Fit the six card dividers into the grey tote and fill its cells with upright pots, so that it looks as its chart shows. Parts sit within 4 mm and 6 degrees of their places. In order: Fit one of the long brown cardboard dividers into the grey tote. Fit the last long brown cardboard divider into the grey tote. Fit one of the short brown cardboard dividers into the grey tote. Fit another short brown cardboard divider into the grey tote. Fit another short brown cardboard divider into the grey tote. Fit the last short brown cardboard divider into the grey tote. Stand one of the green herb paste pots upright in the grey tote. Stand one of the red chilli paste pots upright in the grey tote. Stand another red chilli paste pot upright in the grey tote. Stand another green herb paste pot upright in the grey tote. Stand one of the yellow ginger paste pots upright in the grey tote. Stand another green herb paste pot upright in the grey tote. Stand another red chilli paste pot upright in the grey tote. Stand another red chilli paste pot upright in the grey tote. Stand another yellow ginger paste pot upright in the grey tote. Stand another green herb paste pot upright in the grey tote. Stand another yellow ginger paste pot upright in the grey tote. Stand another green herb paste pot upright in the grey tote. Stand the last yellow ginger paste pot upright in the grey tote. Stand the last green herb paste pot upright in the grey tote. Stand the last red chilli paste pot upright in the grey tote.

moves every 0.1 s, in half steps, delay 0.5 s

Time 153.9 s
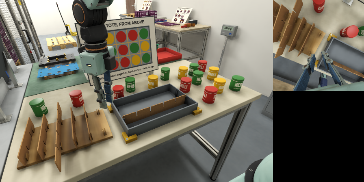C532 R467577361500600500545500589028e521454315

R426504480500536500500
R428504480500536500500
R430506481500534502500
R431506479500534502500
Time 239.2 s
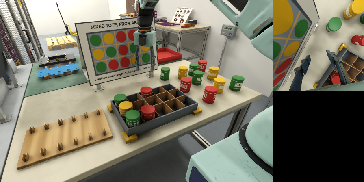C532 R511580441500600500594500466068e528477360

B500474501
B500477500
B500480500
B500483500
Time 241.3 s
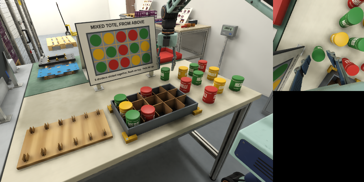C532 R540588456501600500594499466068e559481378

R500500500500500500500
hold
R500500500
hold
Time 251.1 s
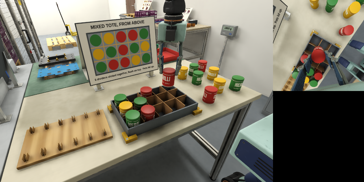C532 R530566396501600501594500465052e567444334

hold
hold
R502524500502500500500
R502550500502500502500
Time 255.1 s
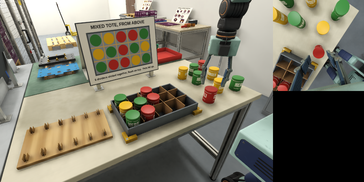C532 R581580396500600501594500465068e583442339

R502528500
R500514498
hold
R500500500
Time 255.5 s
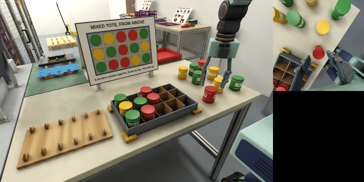C532 R581584396500600501594500465068e582443341

R500500500500500500477
hold
R500500500
hold
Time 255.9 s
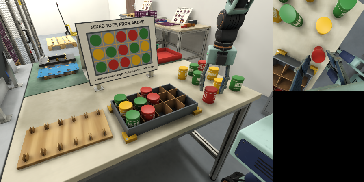C532 R581589396500600501594500465068e580445347

hold
hold
R500494500
R500468500500500500490
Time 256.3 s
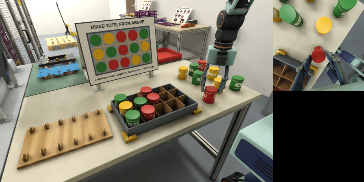C532 R581589395500600501594500465054e580445347

R500438500
R500410500
R495404497
R466418485
R433446469498500498500
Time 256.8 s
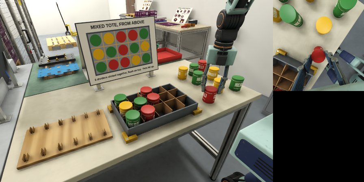C532 R581589396500600501594500465053e580445347

R410474461
R403490457
R401498455
R400502452
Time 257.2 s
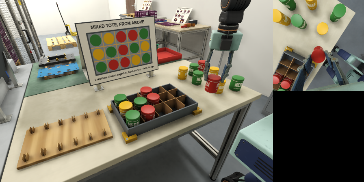C532 R581572395500600501594500465053e585439333

R399504454
R399506454
R399508454
R405510457
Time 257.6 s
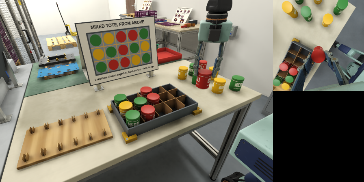C532 R564565388502600501594499465053e586437324

R410508461
R424508465
R457504479
R487500495
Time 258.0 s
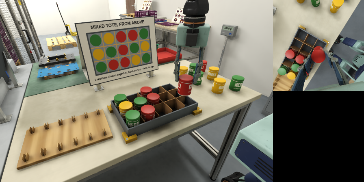C532 R541565378501600501594499465053e580438324

Re497500493
hold
hold
R500524500
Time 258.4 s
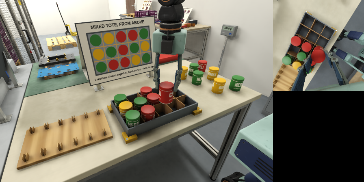C532 R522568369501600500594499465053e572440325

R500550498502498500500
R500560498
R500550500
R500540500
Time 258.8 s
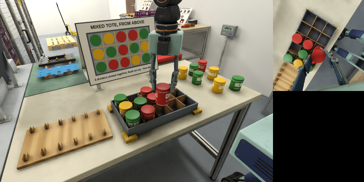C532 R520568368500600500594500465053e571440324

R500530500
R500524500
R500524500
R500522500
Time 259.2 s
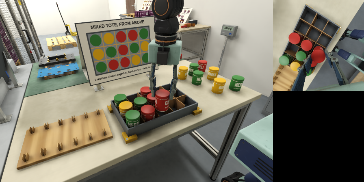C532 R520576368501600501594500466053e566443327

R500522500500500500515
R500514500
hold
hold
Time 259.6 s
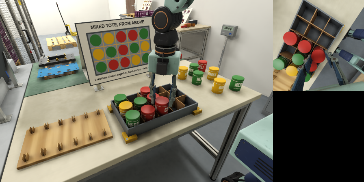C532 R520584368501600501594500466053e561445330

hold
hold
R500472500
R503448505
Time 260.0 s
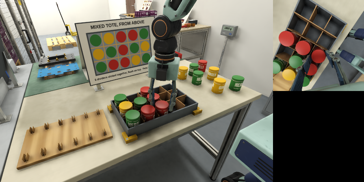C532 R520589368500600501594500466065e558447332

R517446534
R535464567
R545478589498502500500
R548490592
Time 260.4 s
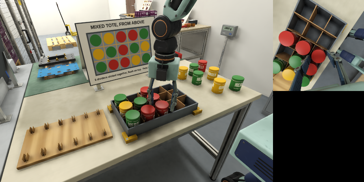C532 R520588368501600501594500466068e558447332

R548496592500500500500
R548500592
R548500594
R548502592
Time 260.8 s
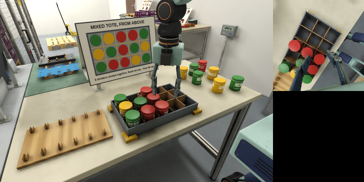C532 R525578378500600501594500466068e565444331

R548504592
R550504594
R548504594500502500500
R548504592
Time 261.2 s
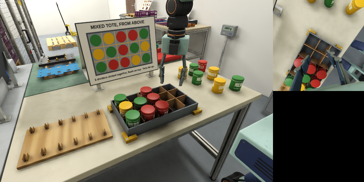C532 R536577398500600500594500466068e567446340

R548506592
R548506592502500500500
R548506594
R550506592
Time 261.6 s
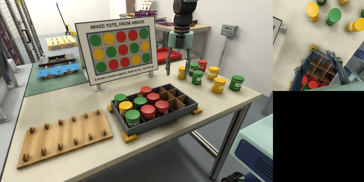C532 R547578418500600500594500465068e568451352

R545508585
R536506569
R520502539
R507500514502500500500
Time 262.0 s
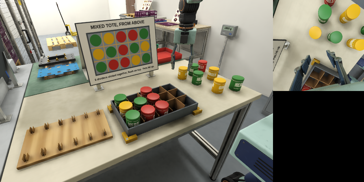C532 R558579438500600500594499465068e571459365

hold
R498500500
hold
hold
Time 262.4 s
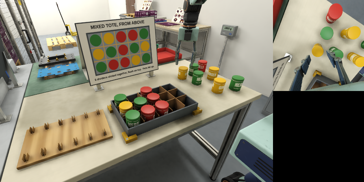C532 R567580455500600499594499465068e575470376

R498526502
R498550502
R498550502500500498500
R500530502
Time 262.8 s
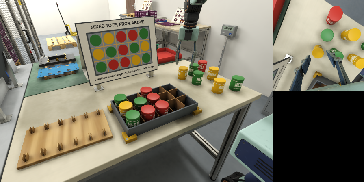C532 R567580456500600500594500465068e575471377

R498516498
hold
hold
R500498500500500500477
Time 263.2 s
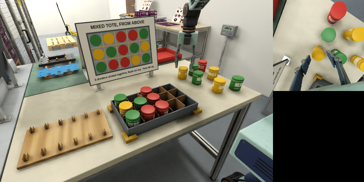C532 R567587456500600500594500465068e575473379

hold
hold
hold
hold
hold
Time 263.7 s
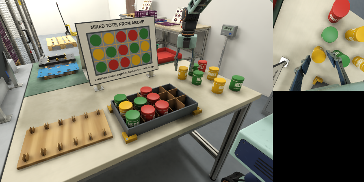C532 R567590456501600501594499465068e574475380

R500494500
R500468500
R500436500
R500410500
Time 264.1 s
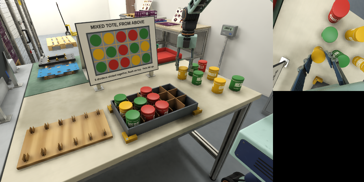C532 R567590456501600500594499465053e574475380

R495404495
R472420476
R447448452
R428472436
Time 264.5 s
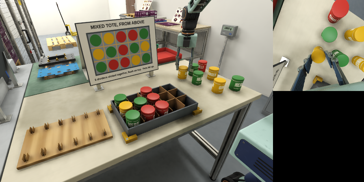C532 R567587456501600500594499465053e574474379

R423486430
R421494430
R423496430
R421498430
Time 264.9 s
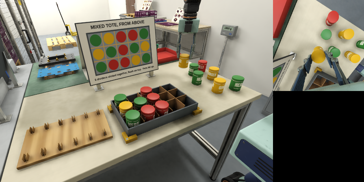C532 R564569454501600501594500465053e574465372

R423500430
R421502428
R421504428
R423504430
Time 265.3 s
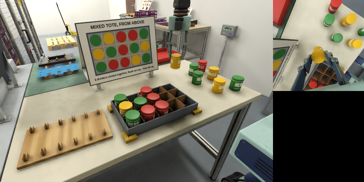C532 R548565440501600501594499465053e569458362

R421504430
R423504430
R423506430
R421506428
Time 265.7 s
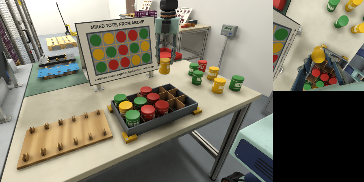C532 R531565424501600501594499465053e563454353

R425506431
R431506438
R441506449
R467502471
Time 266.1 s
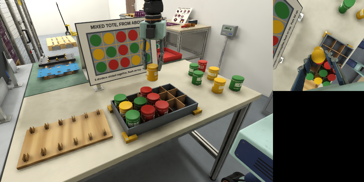C532 R514566409501600501594499465053e558453346

R490498490
R500498500
hold
R500504500
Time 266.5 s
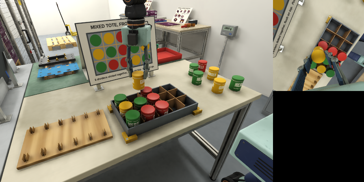C532 R497567395501600501594499465053e551454340

R502524500
R504546499500498500500
R502556498
R500552500
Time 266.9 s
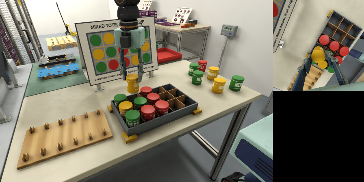C532 R492568391501600501594500465053e549454339

R500540500
R500528500
R500524498
R500524498
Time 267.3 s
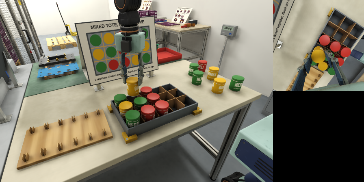C532 R493573391501600500594499466053e548456340

R500524500
R500522500500500500515
R500514500
hold
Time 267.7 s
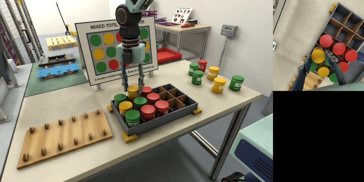C532 R493583391501600500594500466053e544460343

hold
hold
hold
R500472500
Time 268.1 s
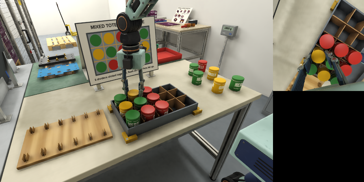C532 R493588391501600501594500466053e542462344

R505448503
R535448520
R568464537
R588478549
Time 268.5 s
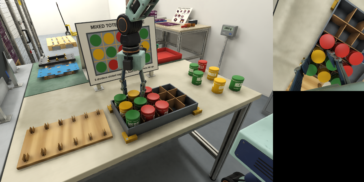C532 R493589391501600501594500466068e542462344

R594488550
R596496551
R595498553
R595500553
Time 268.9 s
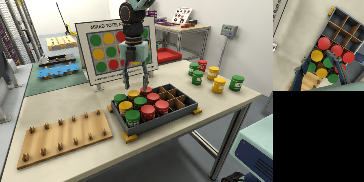C532 R498580393501600501594500466068e547458342

R596502551
R594504550
R594504550
R593504552500502500500
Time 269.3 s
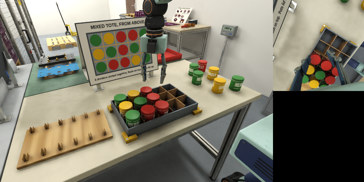C532 R518577404500600501594500466068e557453346

R593504552
R595506553
R595506553
R594506550
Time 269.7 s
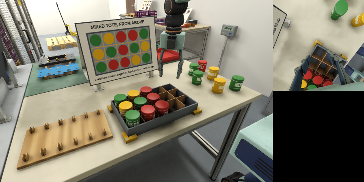C532 R539578415500600500594500466068e565452351

R592506550
R584506546
R573506540
R542502523
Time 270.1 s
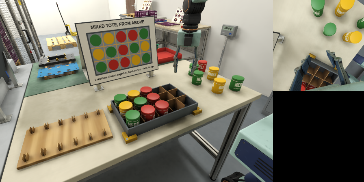C532 R560579426500600500594500465068e573454358

R513500507
hold
hold
R500526502
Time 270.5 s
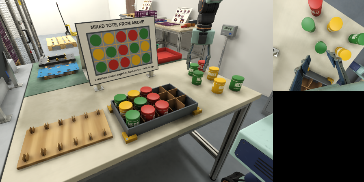C532 R579580437500600500594500465068e580457365

R500548502
R500548502
R500530502
R500514500
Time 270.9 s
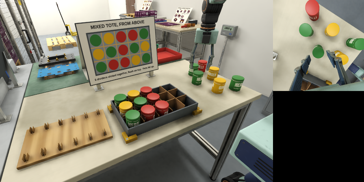C532 R583580438500600500594500465068e583458367

hold
hold
R500500500502500498477
hold
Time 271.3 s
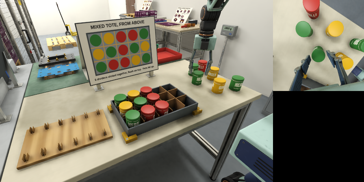C532 R583588439501600500594499465068e582462370

R498500500500500500500
hold
hold
hold
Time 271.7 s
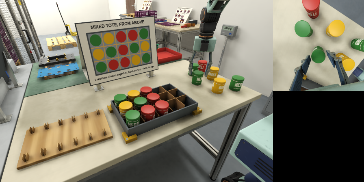C532 R583590439501600500594500465068e582462371

R500494500
R500468500
R500438500
R500410500
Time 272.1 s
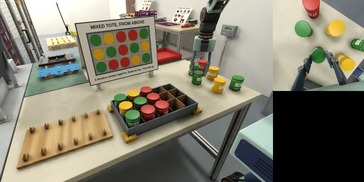C532 R583590439501600501594499465053e582462371

R495400497
R474418476
R451448453
R433472439
R427486431
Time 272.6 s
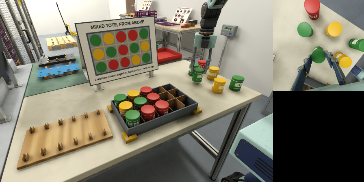C532 R583583439501600501594500465053e582459368

R425498429
R425500431
R425502431
R427504431
